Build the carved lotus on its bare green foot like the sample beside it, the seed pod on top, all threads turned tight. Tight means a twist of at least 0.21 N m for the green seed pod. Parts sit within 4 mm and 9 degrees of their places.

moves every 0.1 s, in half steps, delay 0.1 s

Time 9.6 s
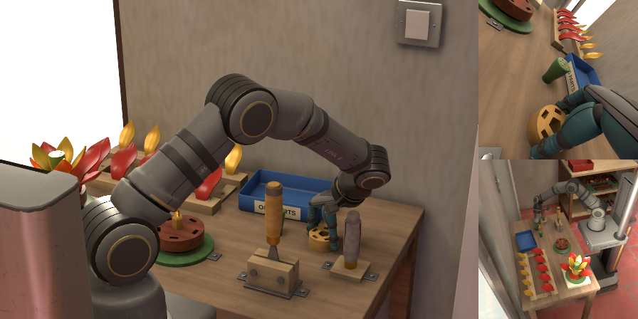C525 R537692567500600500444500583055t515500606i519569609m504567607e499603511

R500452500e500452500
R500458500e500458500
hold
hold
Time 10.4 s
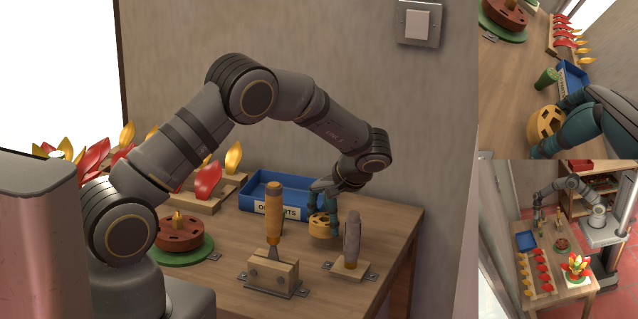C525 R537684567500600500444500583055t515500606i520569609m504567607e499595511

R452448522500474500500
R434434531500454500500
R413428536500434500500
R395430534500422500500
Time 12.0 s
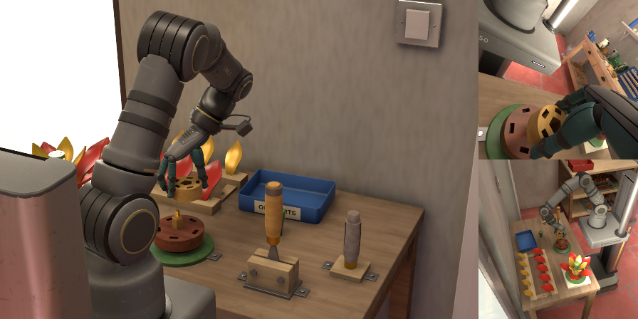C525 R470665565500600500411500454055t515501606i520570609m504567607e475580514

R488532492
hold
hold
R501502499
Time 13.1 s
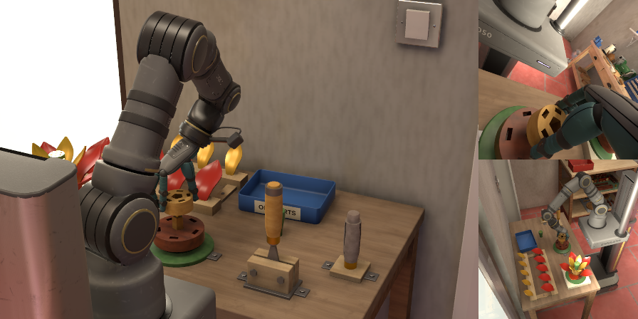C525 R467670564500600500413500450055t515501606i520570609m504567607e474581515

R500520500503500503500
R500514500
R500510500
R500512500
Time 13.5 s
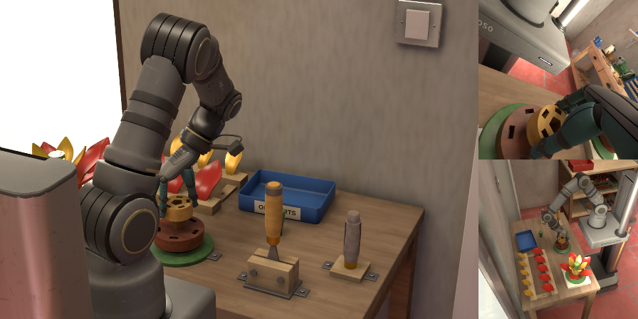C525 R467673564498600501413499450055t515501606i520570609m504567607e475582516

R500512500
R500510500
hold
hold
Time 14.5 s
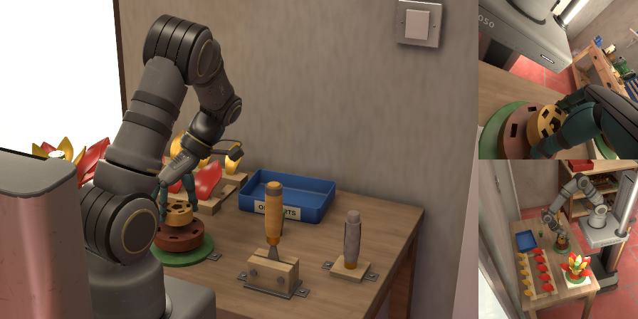C525 R467676564498600502413499450055t515501606i520570609m504567607e476583517

R500514500
R500516500
R500516500501498501500
R501516499
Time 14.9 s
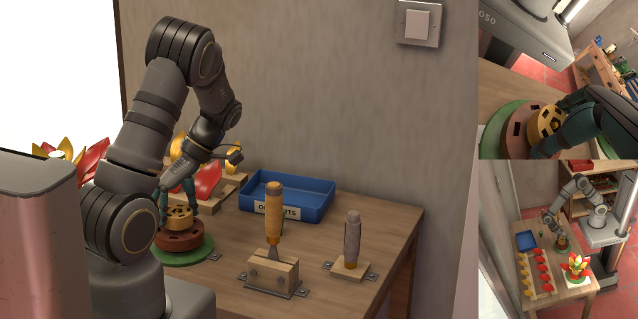C525 R467678564498600502413499450055t515501606i520570609m504567607e477584518

R501514499
R503510500
hold
hold
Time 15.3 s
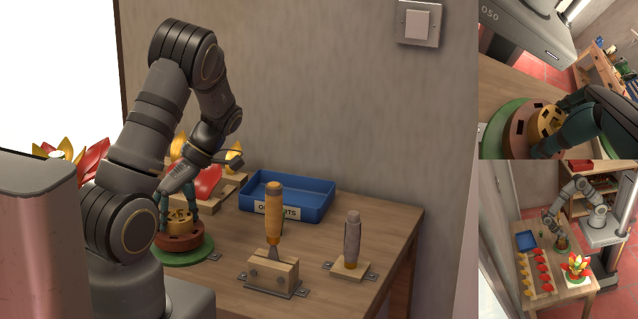C525 R467681564498600502414499449055t515501606i520570609m504567607e478585519

R500502500
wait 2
Rt500508501
Rt500504501i500499500m500499500
R500500500t500499500i500501500m500501500
hold
Rt500499500i500502500m500502500
Rt500501500
Rt500501500i500502500
Rt500501500
R501498499
R501488499t500499500i500499500
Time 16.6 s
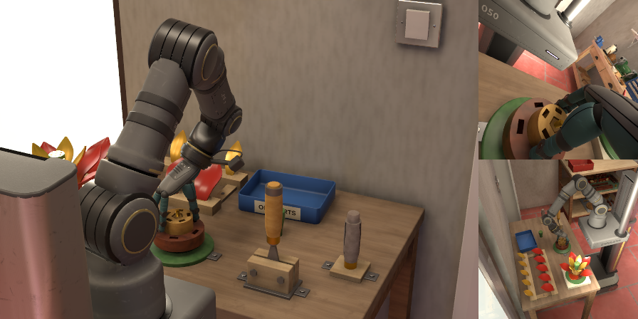C525 R467681564498600502414499449059t515499606i520573608m504569607e478585519

R501474499i500498500
R501456501t499498500i499502500m500503499
R501442501t498498500i499507499m500507499
R501440501i499508498m500512499
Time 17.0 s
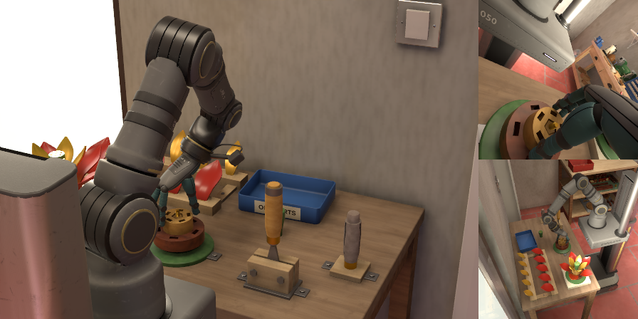C525 R467677564498600502414499449062t515497606i519573608m504570607e477583518

R501444499t499500499i499507498m500511499
R501458499t499500499i499505498
Ri499505498
Ri500505498
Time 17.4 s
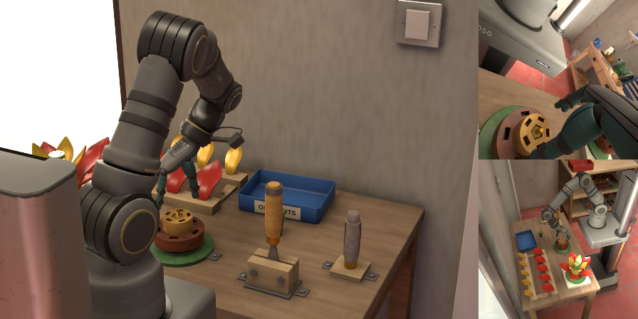C525 R467669564498600502414499449070t513497605i518578607m504582605e475580514

Ri500504498
Ri500504498
Ri500504498
Rt500502500i500506498m500499500
R504494504499506499500t500507500i500502498m500494500
R507484510499514496500t500513500i500497498m500488500
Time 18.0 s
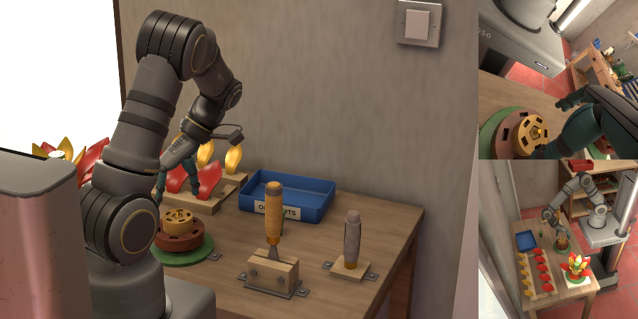C525 R467668564498600502414499449071t513497604i517580607m504582605e474580514

R511480517499532490500t500512500m500488500
R513480526498552486500t500512500i500492499m500488500
R517486533497570481500t500511500i500489500m500488500
R520490539494584478500t500511500i500488500m500488500
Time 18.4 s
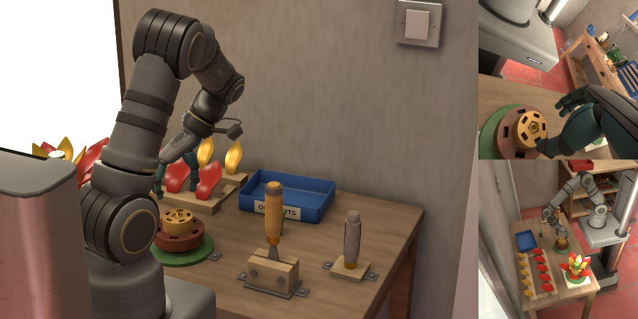C525 R468665566503600501406504465047t513511605i517574605m504568605e473579513

R524494544490590477500t500510500i500488500m500489500
R525496548487594477500t500502500i500488500m500494500
R526498549484594479500t500503500i500495500m500497500
R527498551482594481500t500503500i500495500
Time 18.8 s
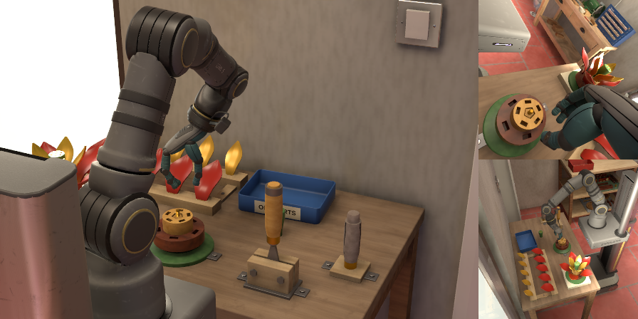C525 R472664573514599491402515511025t513520605i517559606m504557606e471578511

R529500552479594484500t500504499i500499499m500498499
R532502552477594486500t499500500i500499500m500499500
R533506554475596490500t500501500i500498500
R533506554473596492500t500505499i500496499m500498499
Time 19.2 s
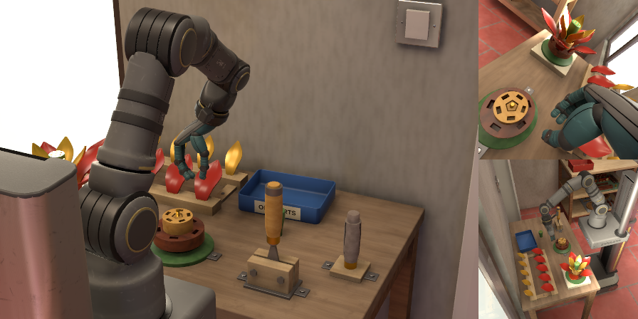C525 R476664580514595473420527554021t513522604i517557605m504555605e471579514

R534508552473596495500t500501500i500499500m500501500
R534508552473594497500m500501500
R536510551474594502500
R536510551474594505500e502534547
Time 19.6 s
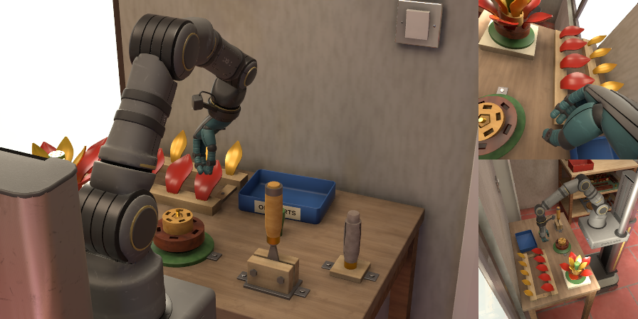C525 R481665588497590456456539581019t513524604i517555605m504556605e471582520

R536512548476596509500e504536545
R536512548475596512500
R536516545478596515500
R535518544481594518500
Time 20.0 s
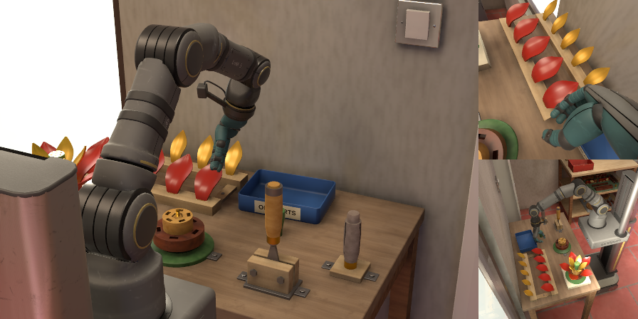C525 R485667595469582452498550587019t513524604i517555605m504556605e472588527

R532520541484594521500
R532522538485594522500
R530524535489594524500
R527528532492592524500
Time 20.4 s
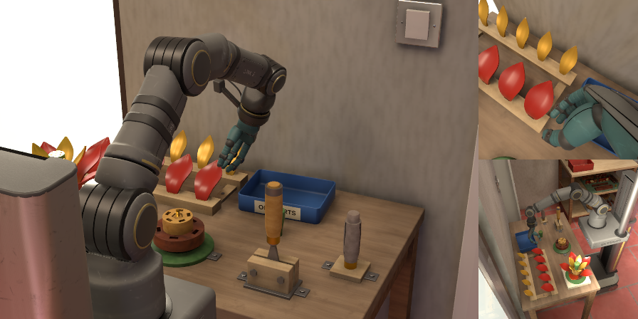C525 R489670602440574468533559574019t513523604i517555605m504556605e474594532

R517536528495580521500
R506544522496564517500
R488548514499542511500
R467548506
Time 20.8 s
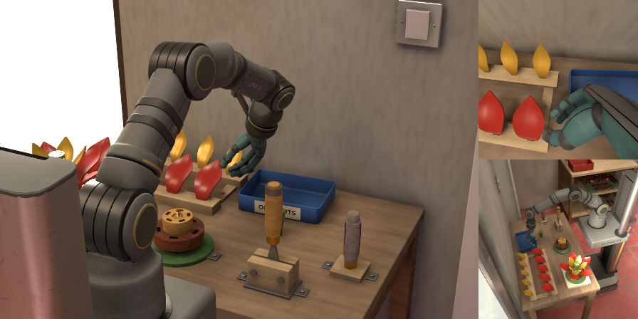C525 R491675607425565494553566553019t513523604i517555605m504556605e476596533

R455542498500508508500
R452532495498498513500
R458524495496490520500
R466518496495486527500
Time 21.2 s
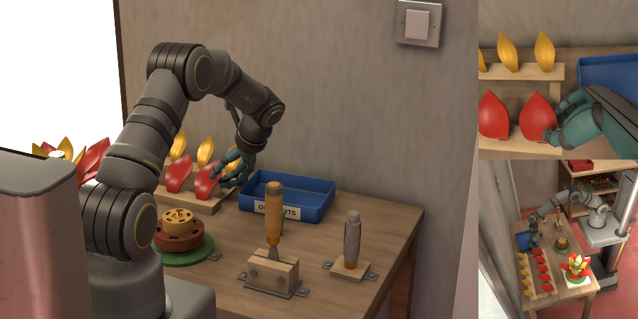C525 R485682608421561498553569550019t513523604i517555605m504556605e475597534

R473516497493484531500
R479512498493484531500
R487508498495488524500
R493504498
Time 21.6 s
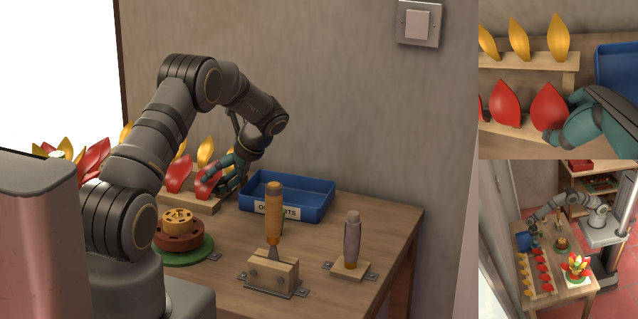C525 R480684607413549489537578551019t513523604i517555605m504556605e478602536

hold
R499500499500498503500
hold
hold
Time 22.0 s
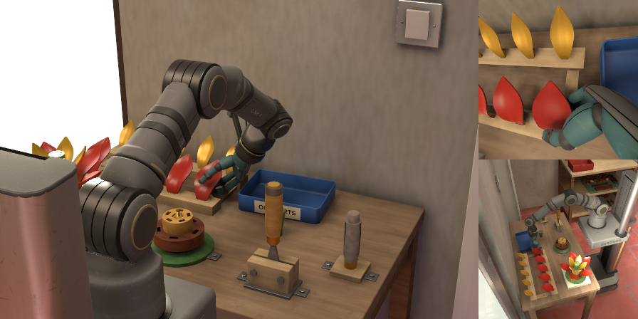C525 R479684607411545487533580551019t513523604i517555605m504556605e480605537

Rt500502500i500498500m500498500
Rt500505500i501495499m500495498
Rt501507499i501495499
Rt501507499i501495499m500495498
Rt501508498i500495498m500495497
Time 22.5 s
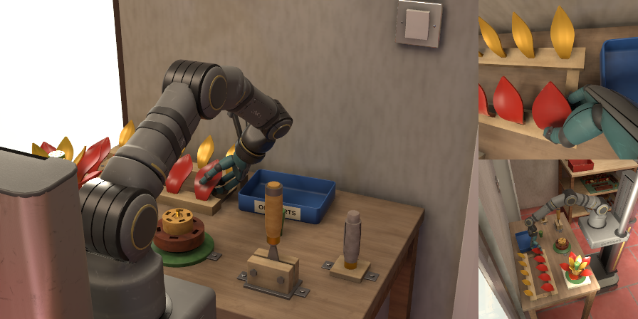C525 R479684607411544487532580551010t513528604i518551605m504552603e480605537

Rt501507498i500495498m500495497
Rt501507498i500495498m500495497
Rt500507498i500495498
Ri499495498
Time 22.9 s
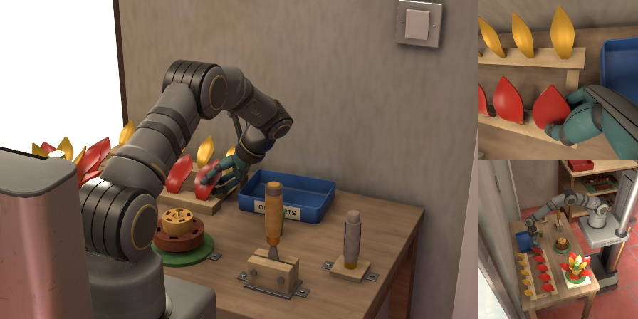C525 R479684607411545487532580551004t514532603i519548603m504549602e480605537

Rt500508498
Rm500496498
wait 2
R500484500
R500468500
R500454500
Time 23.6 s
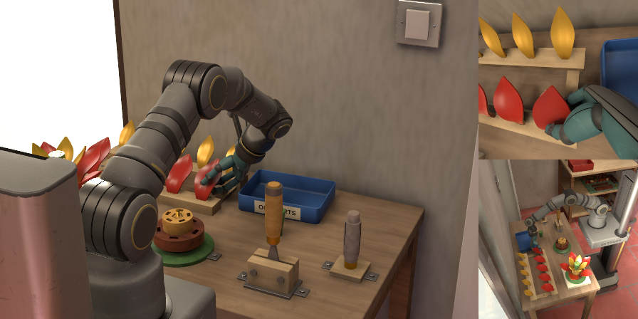C525 R479684607411545487532580551003t513532604i518548603m503548601e480605537

R501452499
R501464499
hold
hold
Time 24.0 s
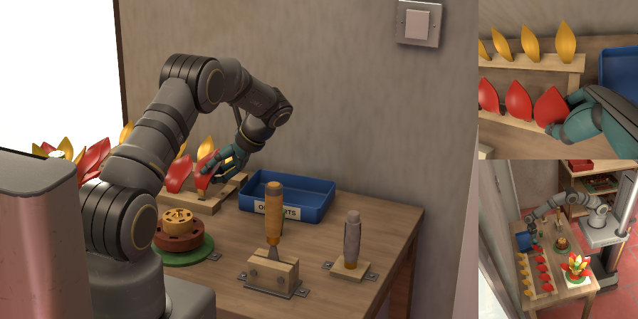C525 R479677607411545487532579551003t513532604i518548603m503547601e479602535

R500496500
hold
hold
hold
R499478493
